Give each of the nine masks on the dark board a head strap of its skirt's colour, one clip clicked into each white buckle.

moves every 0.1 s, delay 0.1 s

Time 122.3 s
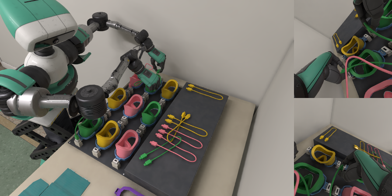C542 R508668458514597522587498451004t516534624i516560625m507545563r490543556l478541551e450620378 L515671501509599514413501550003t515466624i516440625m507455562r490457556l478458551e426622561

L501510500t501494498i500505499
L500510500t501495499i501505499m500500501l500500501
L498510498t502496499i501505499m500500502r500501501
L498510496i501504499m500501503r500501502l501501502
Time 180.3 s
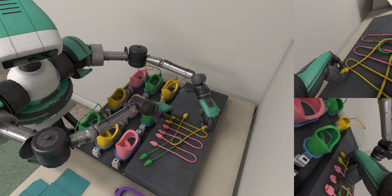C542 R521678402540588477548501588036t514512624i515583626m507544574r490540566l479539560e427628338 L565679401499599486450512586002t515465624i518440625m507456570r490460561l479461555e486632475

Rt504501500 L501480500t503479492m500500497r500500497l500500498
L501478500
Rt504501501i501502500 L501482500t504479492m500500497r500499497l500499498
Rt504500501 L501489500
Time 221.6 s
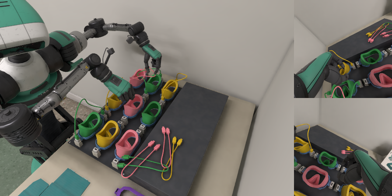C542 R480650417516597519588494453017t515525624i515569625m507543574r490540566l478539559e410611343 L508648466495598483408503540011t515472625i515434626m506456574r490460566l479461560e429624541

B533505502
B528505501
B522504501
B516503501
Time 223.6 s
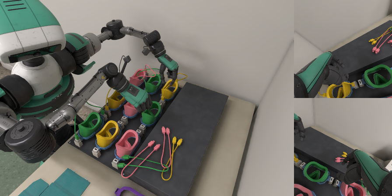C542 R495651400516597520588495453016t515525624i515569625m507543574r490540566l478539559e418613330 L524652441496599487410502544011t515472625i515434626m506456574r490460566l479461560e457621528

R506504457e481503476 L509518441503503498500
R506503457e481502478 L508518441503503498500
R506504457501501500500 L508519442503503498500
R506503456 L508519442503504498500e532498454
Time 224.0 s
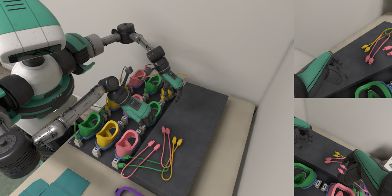C542 R498652383515597521588496452016t515525624i515569625m507543574r490540566l478539559e411615320 L528659418498600492412502548011t515472625i515434626m506456574r490460566l479461560e473621512

R505503456501502500500 L509519441503504498500e529498450
R505503457 L509518442503503498500e526499445
R505503460 L508518443503503498500
R504503465 L508518448503503498500
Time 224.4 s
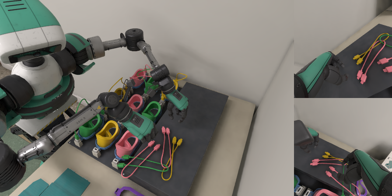C542 R500654366515596522587497451016t515525624i515569625m507543574r490540566l478539559e403617314 L531667395499600497415500552011t515472625i515434626m506456574r490460566l479461560e484620490

R504502472500501501500 L507517455502503497500
R503501481 L505514468501502498500
R501501489 L504509481
R500500495 L502503492500500499500
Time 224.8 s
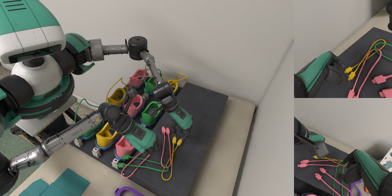C542 R501655357515597522587498450016t515525624i515569625m507543574r490540566l478539559e400619312 L534673381500600500416501555011t515472625i515434626m506456574r490460566l479461560e487623476

hold
hold
hold
hold
hold
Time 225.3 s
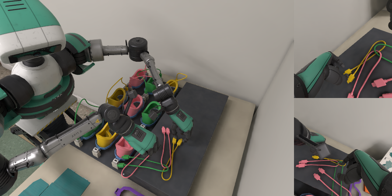C542 R501655356515597521587498450016t515525624i515569625m507543574r490540566l478539559e400619311 L534673380501600499416501555011t515472625i515434626m506456574r490460566l479461560e487623475

hold
R499499501 L500499501
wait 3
R500500500 L499502496
L499504491
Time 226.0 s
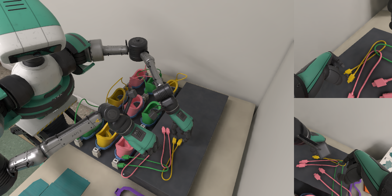C542 R501655357515597521587498450016t515525624i515569625m507543574r490540566l478539559e400619311 L534673380501600499416501555011t515472625i515434626m506456574r490460566l479461560e487623475

L498507486
L497508484
L497508487
L498508492e500500492
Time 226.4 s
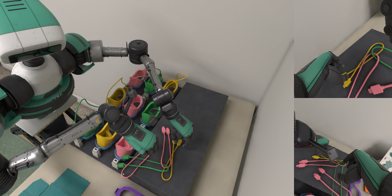C542 R501655357515597521587498450016t515525624i515569625m507543574r490540566l478539559e400619311 L533676374501600500416501555011t515472625i515434626m506456574r490460566l479461560e487624470

L499508497
L498507500
L495505503500500501500
L493502505
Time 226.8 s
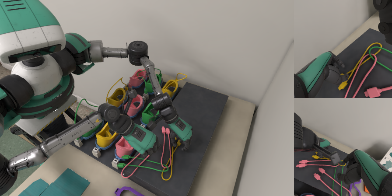C542 R501655357515597521587498450016t515525624i515569625m507543574r490540566l478539559e400619312 L532679374501600500416501555011t515472625i515434626m506456574r490460566l479461560e487625469

L493500506t499501500
L494499507
L500500508
L505500508
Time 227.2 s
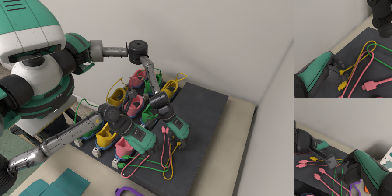C542 R501655357515597521587498450016t515525624i515569625m507543574r490540566l478539559e400619312 L530679376500600500416501555012t515472625i515434626m506456574r490460566l479461560e487625473

L508500508
L508500508
L506500506
L504501504
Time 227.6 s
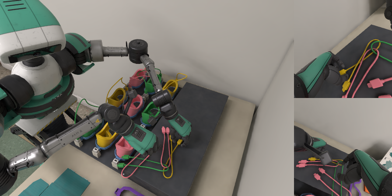C542 R501655357515597521587498450016t515525624i515569625m507543574r490540566l478539559e400619311 L533679379500600499416501555012t515472625i515434626m506456574r490460566l479461560e487625474

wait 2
L500501500
hold
Li500499500
L500500500
L500498500t501500500
L501497501500501500500
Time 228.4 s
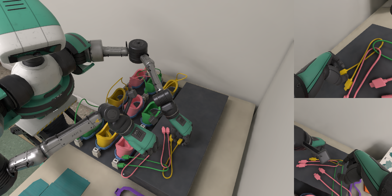C542 R501655357515597521587498450016t515525624i515569625m507543574r490540566l478539559e400619312 L534679380500600499416501555012t515472625i515435625m506456574r490460566l479461560e487625475

L502498503500504500500
L502500504500504500500
L501502503
L500502501500501500500
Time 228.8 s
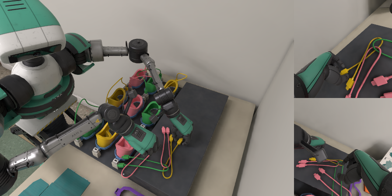C542 R501655357515597521587498450016t515525624i515569625m507543574r490540566l478539559e400619312 L534679381500600500419500558012t516472625i515434625m506456574r490460566l479461560e487625476

hold
L500501500t499500500
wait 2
Lt500494500i500505500
hold
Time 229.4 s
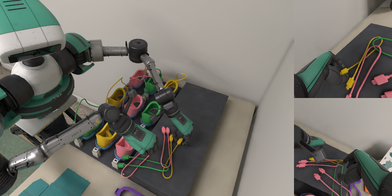C542 R501655357515597521587498450016t515525624i515569625m507543574r490540566l478539559e400619312 L534679381500600499419501559011t515472625i515434625m506456574r490460566l479461560e487625476

hold
L500501500500500500500t500494500i501506500
Li501506500
Lt500498499i500502499
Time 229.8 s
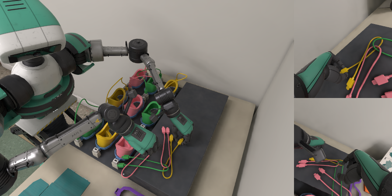C542 R501655357515597521587498450016t515525624i515569625m507543574r490540566l478539559e400619312 L534679381501600499419501559004t515467625i515438626m506456574r490460566l479461560e487625476

L499502500t500494498i501506498m500500499r500500499l500500499
Lt501490496i502510496m500500497r500500497l500500497
Lt501488496i502512496l501500497
Lm500500497r500500497
